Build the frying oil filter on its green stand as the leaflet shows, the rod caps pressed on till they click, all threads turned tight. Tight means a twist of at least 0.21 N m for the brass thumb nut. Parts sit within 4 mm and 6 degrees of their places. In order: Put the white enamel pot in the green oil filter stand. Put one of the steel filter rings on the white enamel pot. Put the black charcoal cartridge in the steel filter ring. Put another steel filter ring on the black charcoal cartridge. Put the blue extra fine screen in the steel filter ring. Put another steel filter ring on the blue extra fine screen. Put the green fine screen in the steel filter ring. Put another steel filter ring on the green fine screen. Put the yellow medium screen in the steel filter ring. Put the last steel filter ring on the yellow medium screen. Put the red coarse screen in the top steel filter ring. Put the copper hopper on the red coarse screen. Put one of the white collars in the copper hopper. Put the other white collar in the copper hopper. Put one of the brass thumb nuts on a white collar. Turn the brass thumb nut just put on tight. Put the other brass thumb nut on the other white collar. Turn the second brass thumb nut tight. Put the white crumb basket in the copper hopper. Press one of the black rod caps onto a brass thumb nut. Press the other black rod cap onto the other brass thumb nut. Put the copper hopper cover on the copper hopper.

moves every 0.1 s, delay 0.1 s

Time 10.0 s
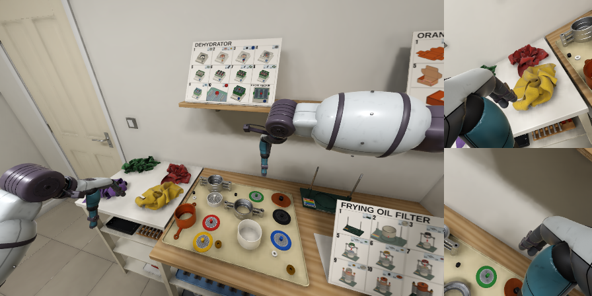C528 R548585384500600500524500597119t521486652i530630654m506630655e636524292 L392617352500600500494500400119t521514652i530370654m506370654e358625235

hold
hold
hold
hold
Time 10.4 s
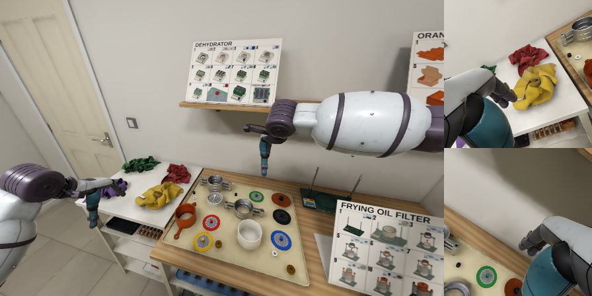C528 R548585384500600500524500597119t521486652i530630654m506630655e637524292 L392617352500600500494500400119t521514652i530370654m506370654e359625235

hold
Re497486498
Re494474497
R499499500e492467496
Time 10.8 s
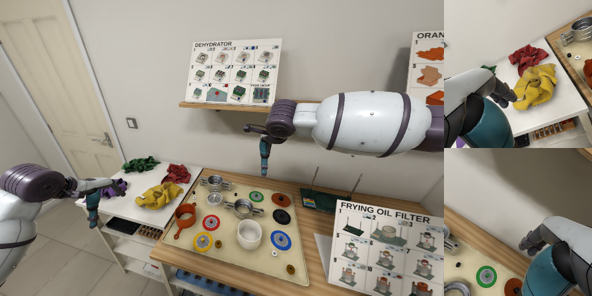C528 R548586384500600500524500597119t521486652i530630654m506630655e636522291 L392617352500600500494500400119t521514652i530370654m506370654e358625235

Re492470496
Re490469496
Re489469495
Re489473496
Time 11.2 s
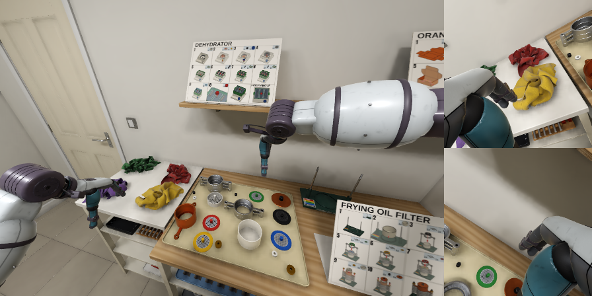C528 R548585384500600500524500597119t521486652i530630654m506630655e633510290 L392617352500600501494501400119t521514652i530370654m506370654e358625235

hold
hold
hold
hold
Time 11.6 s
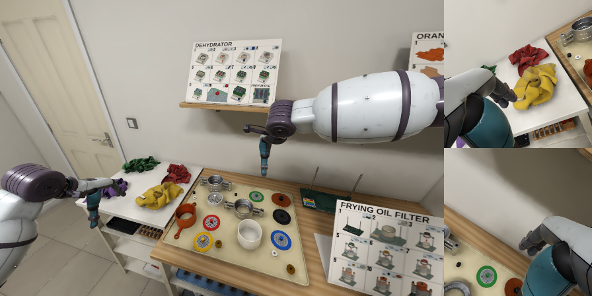C528 R548586384500600500524500597119t521486652i530630654m506630655e630503289 L392618352500600500494500400119t521514652i530370654m506370654e359625236

hold
hold
R498508495
R495518489499501500500e499503503
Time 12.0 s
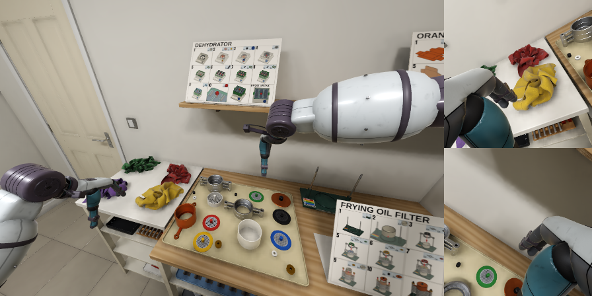C528 R548586384500600500524500597119t521486652i530630654m506630655e630503289 L392617352500600500494500400119t521514652i530370654m506370654e358625236

R492531481498502500500e498507506
R489536477498502501500e497510508
R488541475498503501500e498515510
R487543474497503501500e496517512
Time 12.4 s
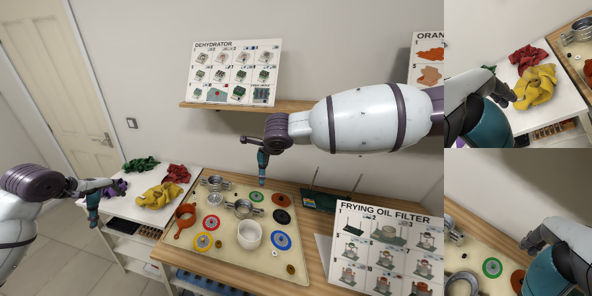C528 R544598376499600498527502596119t521486652i530630654m506630655e630507292 L392617352500600500494500400119t521514652i530370654m506370654e358625235

R487545473497503501500e495519513
R487544473497503501500e494518513
R488545473496503501500
R488544474496503500500
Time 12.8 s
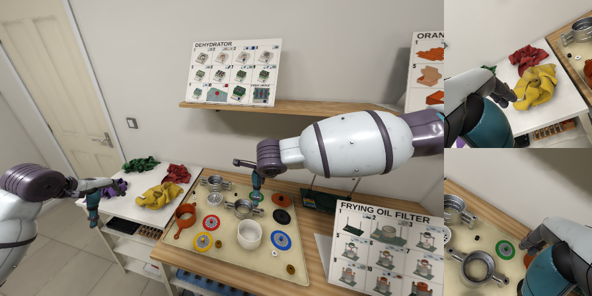C528 R540613367498600495530505595119t521486652i530630654m506630655e628513296 L392617352500600500494500400119t521514652i530370654m506370654e358625236

R488543475498502500500e492524515
R489541478e492523513
R492534483e494520510
R494525488e496516507
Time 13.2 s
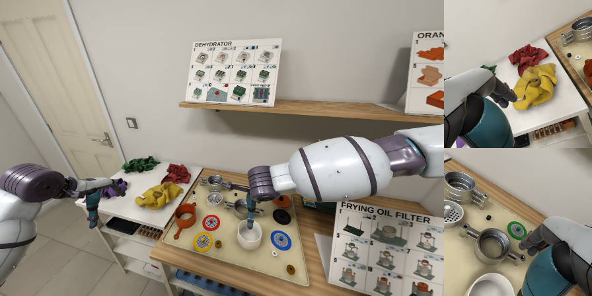C528 R535631357497600492533508594119t521486652i530630654m506630655e625522301 L392617352500600500494500400119t521514652i530370654m506370654e358625235

R497514494e498509505
R499505498
hold
hold
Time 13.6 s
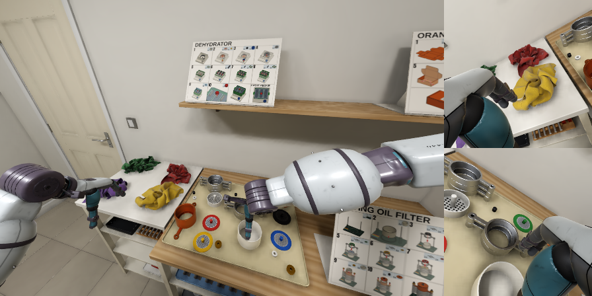C528 R534637353497600492533508594119t521486652i530630654m506630655e624526303 L392617351500600500494500400119t521514652i530370654m506370654e358625235

hold
hold
Ri501500500
Ri502500500m502500500
Ri503500500m503500500
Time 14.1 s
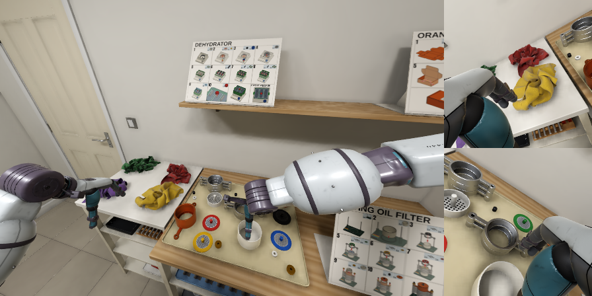C528 R534637353497600492533508594119t521486652i530629654m506630655e624526303 L392617351500600500494500400119t521514652i530370654m506370654e358625235

hold
hold
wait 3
R500510500t500501500m500499500
R501521500
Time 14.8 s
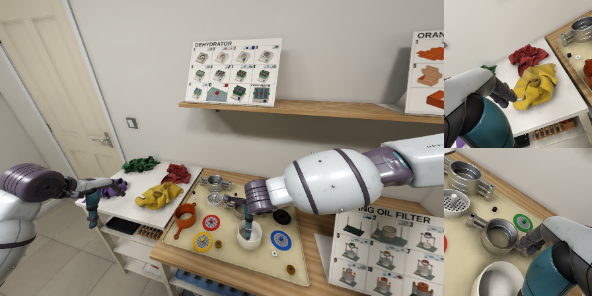C528 R534638354497600492533508594119t521487652i533629654m509630654e624527303 L392617352500600501494501400119t521514652i530370654m506370654e358625235

R501532500e497521506
R501533501e496520506
R500527501e496517505
R500520499e498514504
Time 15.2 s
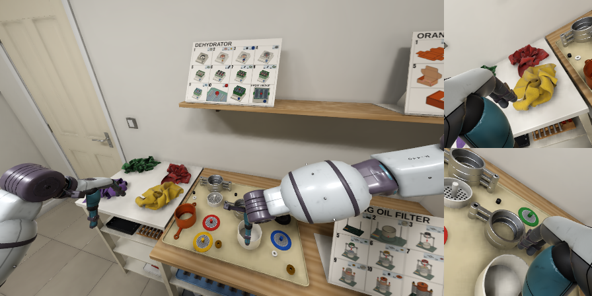C528 R534649354497600492533509594119t521487652i533629654m509630654e622534305 L392617352500600501494501400119t521514652i530370654m506370654e358625235

R500514500e499510503
R500512500e499509502
R500508500e499506501
Re500502500
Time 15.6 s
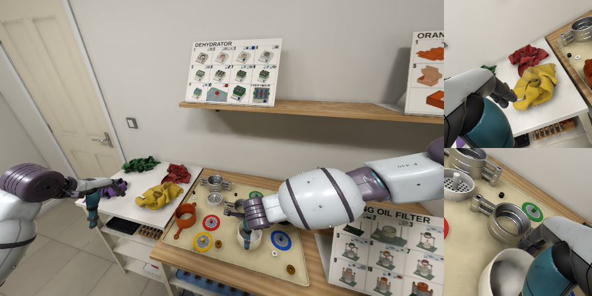C528 R534655354497600492533509594119t521487652i533629654m509630654e622538307 L392617352500600501494501400119t521514652i530370654m506370654e358625235

hold
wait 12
Rt500506501i501496501m500498500
Rt500510501i501492501m500495500
hold
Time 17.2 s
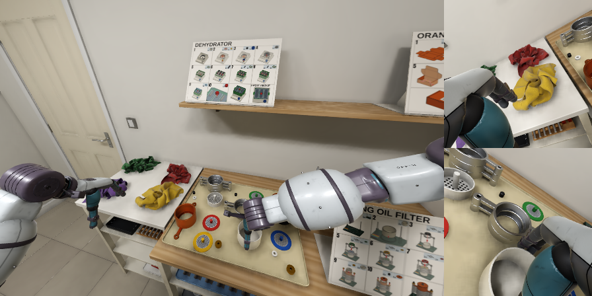C528 R534656354497600492533508594119t522489652i533628654m509629654e621539307 L392617352500600500494500400119t521514652i530370654m506370654e358625235

Rt500506500i500495500m500495500
Rt500499500i500496500m500495500
Rt500498500i500496500m500495500
Ri500499500m501495500
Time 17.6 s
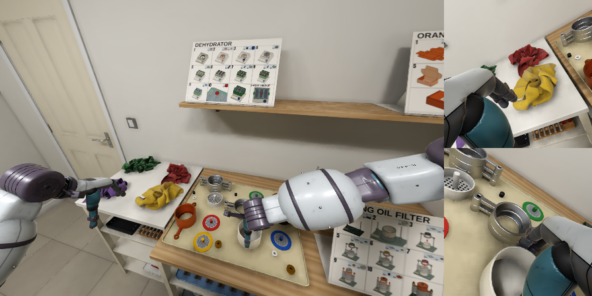C528 R534656354497600492533508594103t522497653i534619655m509622654e622539307 L392617352500600500494500400119t521514652i530370654m506370654e358625235

Ri500502500m501495500
Ri500502500m500495500
Rm500495500
Rt500511502i499495501
